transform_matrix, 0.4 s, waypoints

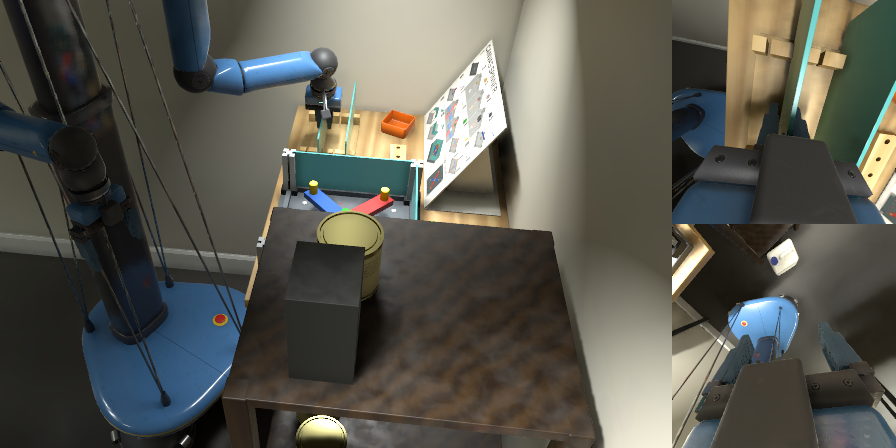R 233 -216 188, 14 0 -99, 0 -100 0, 94. L 219 522 61, -12 23 -97, 89 46 0, 18. Base. Camera 1025 -688 1043, -39 62 -69, 84 55 2
right matrix: 0.990 0.003 0.144 0.233 0.003 -1.000 -0.001 -0.216 0.144 0.001 -0.990 0.188; gripper: 0.094
left matrix: -0.442 0.889 -0.120 0.219 0.858 0.458 0.231 0.522 0.260 -0.001 -0.966 0.061; gripper: 0.018
base: 0.000 0.000 0.000

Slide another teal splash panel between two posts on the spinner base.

left matrix: -0.442 0.889 -0.118 0.219 0.858 0.457 0.233 0.522 0.261 0.001 -0.965 0.058; gripper: 0.000
